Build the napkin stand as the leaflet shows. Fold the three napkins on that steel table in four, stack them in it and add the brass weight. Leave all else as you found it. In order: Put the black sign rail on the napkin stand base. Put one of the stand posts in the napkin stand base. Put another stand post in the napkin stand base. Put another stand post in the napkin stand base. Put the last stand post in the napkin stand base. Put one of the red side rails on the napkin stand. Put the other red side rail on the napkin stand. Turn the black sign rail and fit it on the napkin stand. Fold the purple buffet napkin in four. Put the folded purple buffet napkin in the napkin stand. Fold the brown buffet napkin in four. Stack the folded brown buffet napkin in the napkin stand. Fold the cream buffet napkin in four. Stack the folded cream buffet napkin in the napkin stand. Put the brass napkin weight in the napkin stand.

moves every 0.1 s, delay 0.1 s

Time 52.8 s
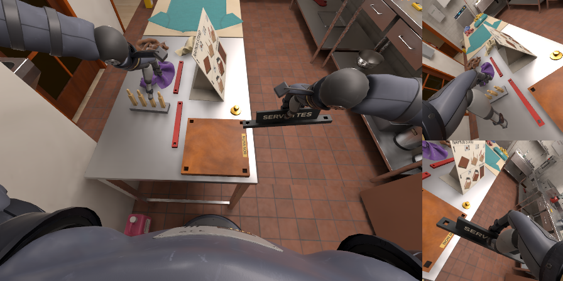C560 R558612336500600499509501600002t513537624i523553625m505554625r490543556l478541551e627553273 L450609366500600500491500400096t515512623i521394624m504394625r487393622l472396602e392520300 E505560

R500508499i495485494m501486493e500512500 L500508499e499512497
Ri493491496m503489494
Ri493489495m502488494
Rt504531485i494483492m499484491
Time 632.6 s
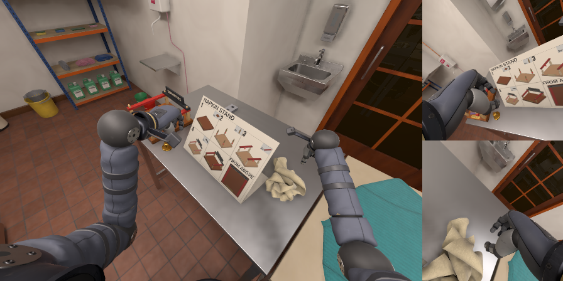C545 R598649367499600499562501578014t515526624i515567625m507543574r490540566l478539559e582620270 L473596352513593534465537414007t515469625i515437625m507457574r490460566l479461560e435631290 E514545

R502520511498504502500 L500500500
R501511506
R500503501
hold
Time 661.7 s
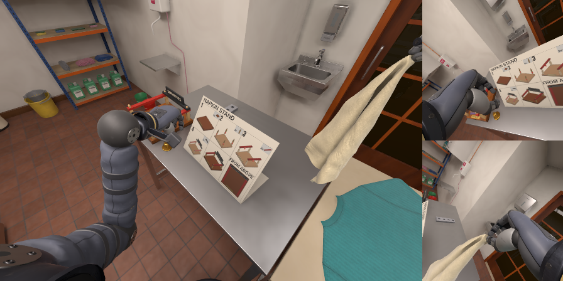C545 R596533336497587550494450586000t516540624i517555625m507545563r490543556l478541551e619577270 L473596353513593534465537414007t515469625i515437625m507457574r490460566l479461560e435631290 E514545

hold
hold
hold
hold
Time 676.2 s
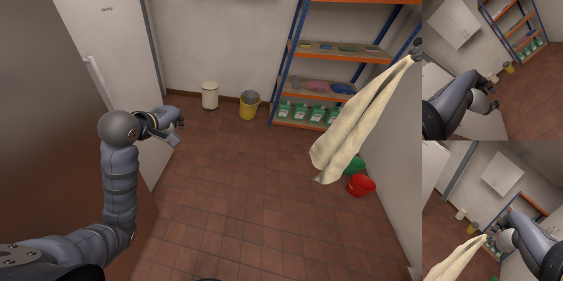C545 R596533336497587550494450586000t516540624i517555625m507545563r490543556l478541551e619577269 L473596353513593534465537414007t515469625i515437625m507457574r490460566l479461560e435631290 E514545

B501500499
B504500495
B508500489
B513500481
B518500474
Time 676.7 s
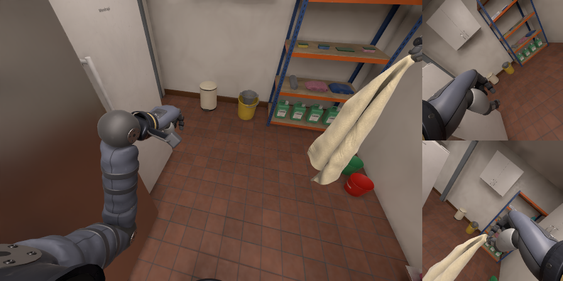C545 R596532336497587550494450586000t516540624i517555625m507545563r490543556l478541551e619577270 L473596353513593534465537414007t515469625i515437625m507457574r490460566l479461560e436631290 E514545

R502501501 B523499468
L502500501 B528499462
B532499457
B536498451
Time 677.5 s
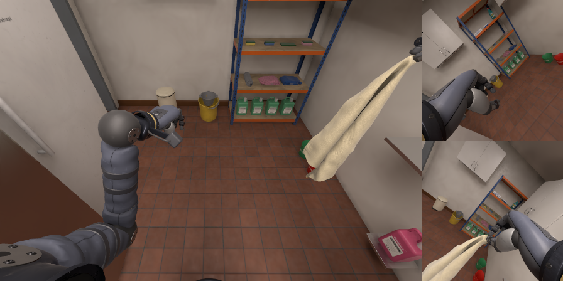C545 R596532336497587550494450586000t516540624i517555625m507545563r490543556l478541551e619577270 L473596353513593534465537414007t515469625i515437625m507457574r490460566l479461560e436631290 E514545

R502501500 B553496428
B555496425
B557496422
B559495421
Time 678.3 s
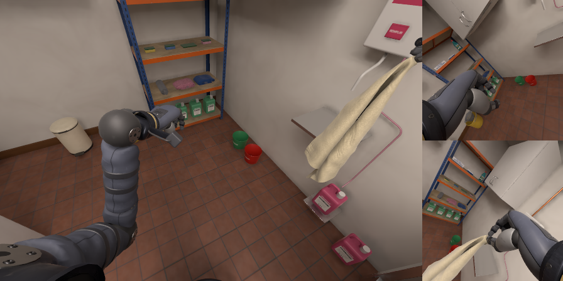C545 R596533336497587550494450586000t516540624i517555625m507545563r490543556l478541551e622577268 L473596353513593534465537414007t515469625i515437625m507457574r490460566l479461560e439631295 E514545

B561495417
B560495418
B559495420
B558495422
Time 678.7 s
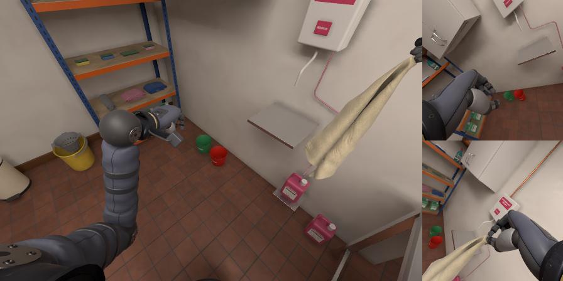C545 R596533336497587550494450586000t516540624i517555625m507545563r490543556l478541551e622577268 L474596353513593534465536414007t515469625i515437625m507457574r490460566l479461560e439631295 E514545

B556495425
L500500499 B553495429
B551496433
B548496438
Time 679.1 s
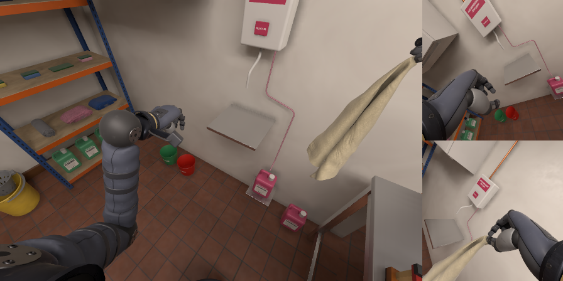C545 R596533336497587550494450587000t516540624i517555625m507545563r490543556l478541551e619577269 L474596353513593534465536414007t515469625i515437625m507457574r490460566l479461560e436631290 E514545

B544497441
B541497446
L499499498 B537497452
R499499499 B533498458
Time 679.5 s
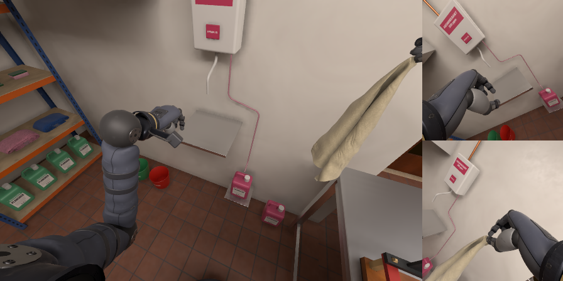C545 R596533336497587550494450586000t516540624i517555625m507545563r490543556l478541551e619577269 L473596353513593534465536414007t515469625i515437625m507457574r490460566l479461560e435631290 E514545

B528498466
B524498472
B519499478
B515499485
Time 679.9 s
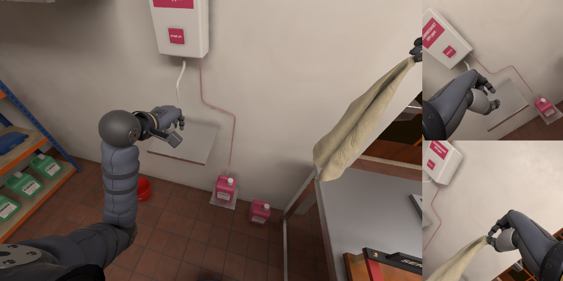C545 R596533336497587550494450586000t516540624i517555625m507545563r490543556l478541551e619577269 L473596352513593534465536414007t515469625i515437625m507457574r490460566l479461560e435631290 E514545

R498499499 L498499499 B510499489
B505499494
B506499498
B517499499
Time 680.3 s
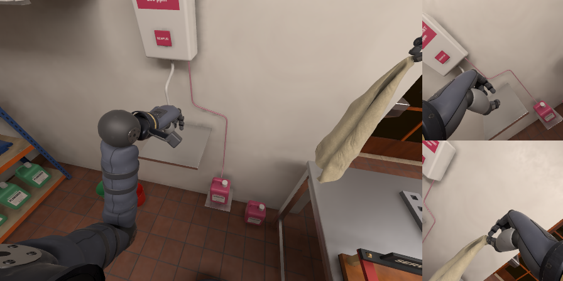C545 R596533336497587550494450587000t516540624i517555625m507545563r490543556l478541551e618577269 L473596353513593534465536414007t515469625i515437625m507457574r490460566l479461560e435631290 E514545

L500500500 B533499500
B545500506
B549500510
B546500510
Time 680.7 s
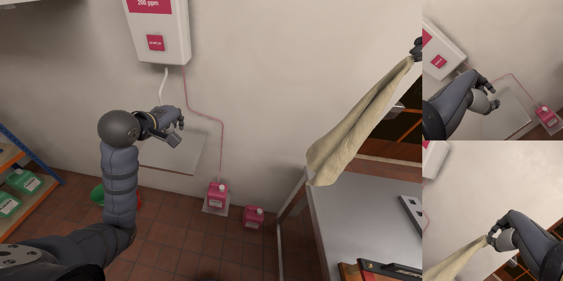C545 R596532336497586550494449586000t516540624i517555625m507545563r490543556l478541551e619577271 L473595353513593535465537414007t515469625i515437625m507457574r490460566l479461560e435631292 E514545

B536501509
B521501509
R498496491 B507501504
B503501491
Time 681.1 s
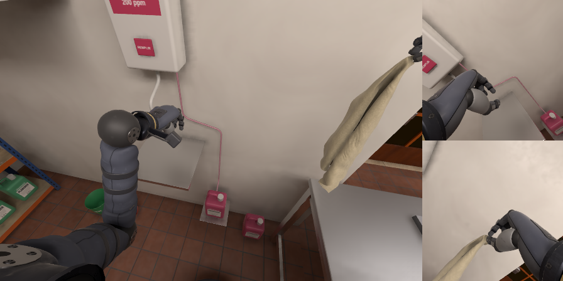C545 R596533336497587549494451587000t516540624i517555625m507545563r490543556l478541551e618576268 L473596352513593534465536413007t515469625i515437625m507457574r490460566l479461560e434631288 E514545

B505500474
R503501501 B510500460
L505502504 B514500451
R504502502 B517500443
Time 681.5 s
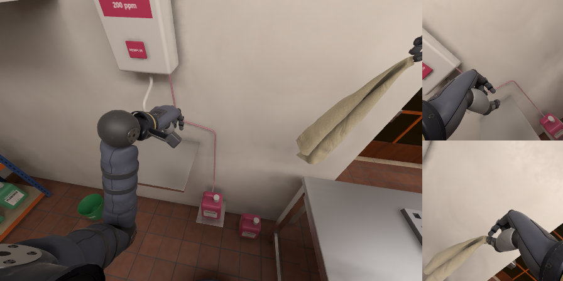C545 R596532336497586550494450586000t516540624i517555625m507545563r490543556l478541551e621577269 L473595353513593535465537414007t515469625i515437625m507457574r490460566l479461560e438631293 E514545

R501500499 B519500436
L500499498 B521499430
R500499498 B522499426
B521499425
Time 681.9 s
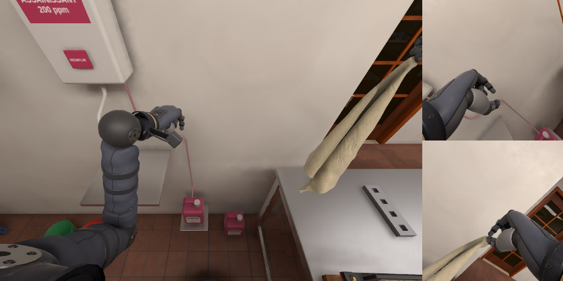C545 R596532336497587550494450586000t516540624i517555625m507545563r490543556l478541551e619577269 L473596353513593534465537414007t515469625i515437625m507457574r490460566l479461560e436631290 E514545

B521499426
B521499428
B519499434
B516499441
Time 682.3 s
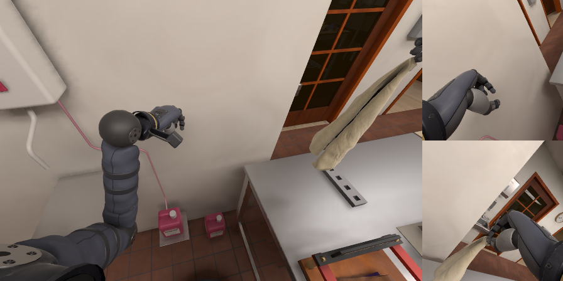C545 R596533336497587550494450586000t516540624i517555625m507545563r490543556l478541551e619577269 L473596353513593534465536414007t515469625i515437625m507457574r490460566l479461560e435631290 E514545

B514500450
B511500460
R498499500 B508500471
L498499499 B504500484
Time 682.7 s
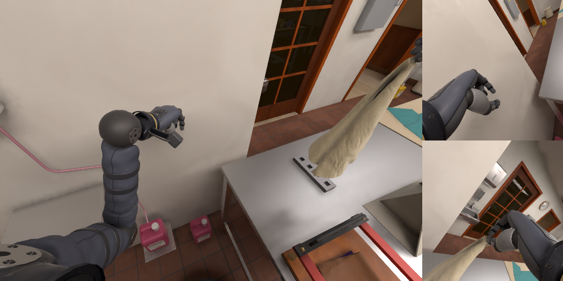C545 R596533336497587550494450586000t516540624i517555625m507545563r490543556l478541551e619577268 L473596353513593534465536414007t515469625i515437625m507457574r490460566l479461560e436631291 E514545

R497499500 L497499499
hold
hold
hold
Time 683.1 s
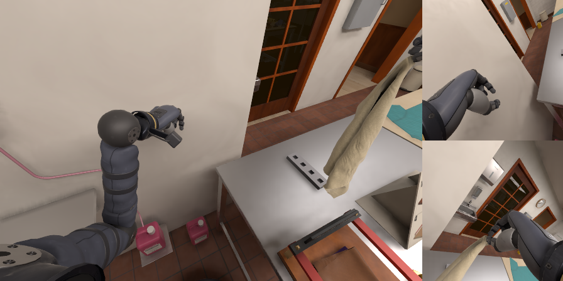C545 R596532336497587550494450586000t516540624i517555625m507545563r490543556l478541551e619577270 L473596353513593534465537414007t515469625i515437625m507457574r490460566l479461560e435631290 E514545

hold
hold
hold
hold
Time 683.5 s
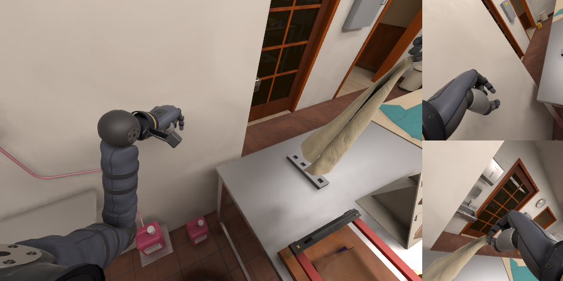C545 R596533336497587550494450586000t516540624i517555625m507545563r490543556l478541551e618577269 L473596353513593534465537414007t515469625i515437625m507457574r490460566l479461560e435631290 E514545

hold
hold
hold
hold
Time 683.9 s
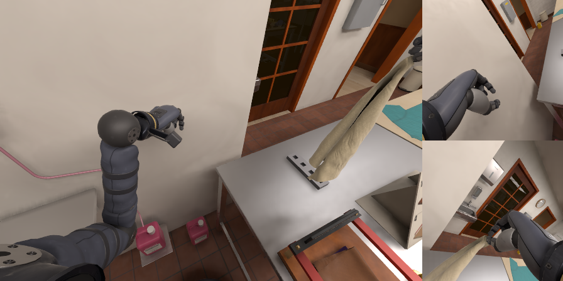C545 R596532336497587550494450586000t516540624i517555625m507545563r490543556l478541551e619577270 L473596353513593534465537414007t515469625i515437625m507457574r490460566l479461560e435631290 E514545

hold
hold
hold
hold
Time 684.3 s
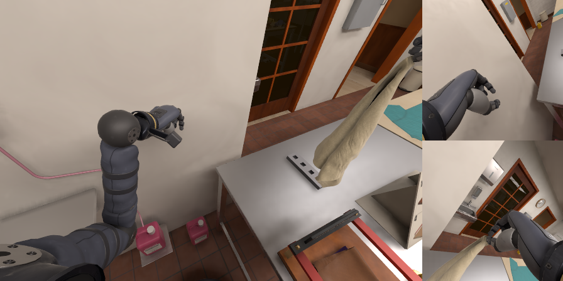C545 R596532336497587550494450586000t516540624i517555625m507545563r490543556l478541551e619577270 L473596353513593534465537414007t515469625i515437625m507457574r490460566l479461560e435631290 E514545

hold
hold
hold
hold
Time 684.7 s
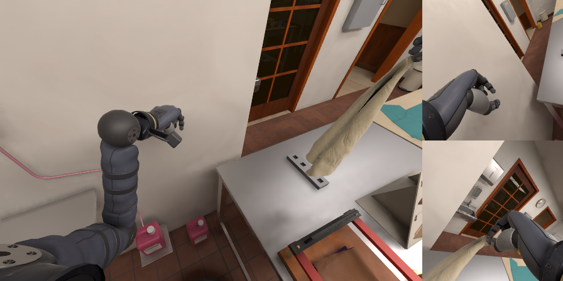C545 R596532336497587550494450586000t516540624i517555625m507545563r490543556l478541551e619577269 L473596353513593534465537414007t515469625i515437625m507457574r490460566l479461560e435631290 E514545

hold
hold
hold
hold
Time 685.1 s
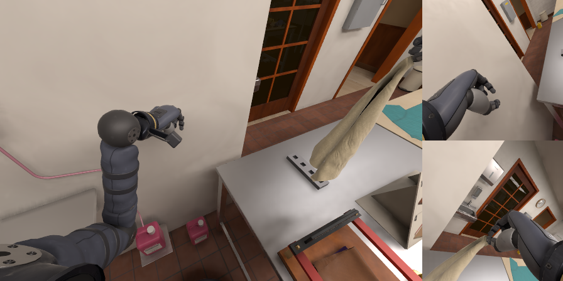C545 R596532336497587550494450586000t516540624i517555625m507545563r490543556l478541551e619577270 L473596353513593534465537414007t515469625i515437625m507457574r490460566l479461560e435631290 E514545

hold
hold
hold
hold
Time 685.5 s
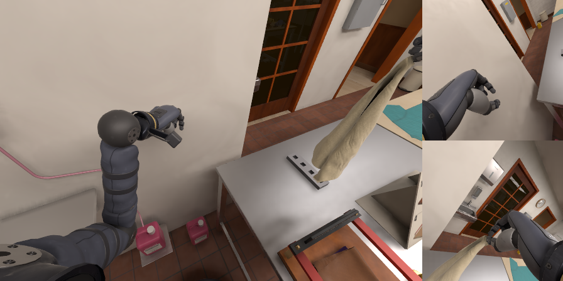C545 R596532336497587550494450586000t516540624i517555625m507545563r490543556l478541551e619577270 L473596353513593534465537414007t515469625i515437625m507457574r490460566l479461560e435631290 E514545

hold
hold
hold
hold
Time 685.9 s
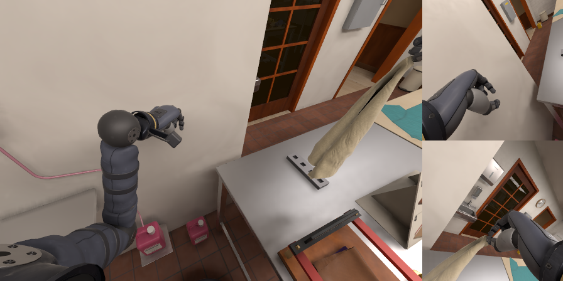C545 R596532336497587550494450586000t516540624i517555625m507545563r490543556l478541551e619577270 L473596353513593534465537414007t515469625i515437625m507457574r490460566l479461560e435631290 E514545

hold
hold
hold
hold
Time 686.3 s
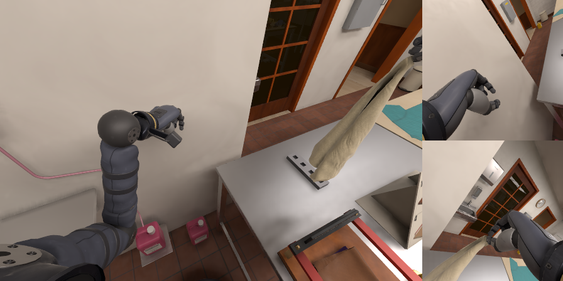C545 R596532336497587550494450586000t516540624i517555625m507545563r490543556l478541551e619577270 L473596353513593534465537414007t515469625i515437625m507457574r490460566l479461560e435631290 E514545

hold
hold
hold
hold
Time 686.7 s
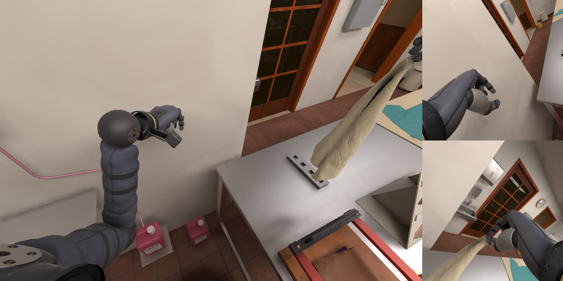C545 R596532336497587550494450586000t516540624i517555625m507545563r490543556l478541551e619577270 L473596353513593534465537414007t515469625i515437625m507457574r490460566l479461560e435631290 E514545

hold
hold
hold
R499500500
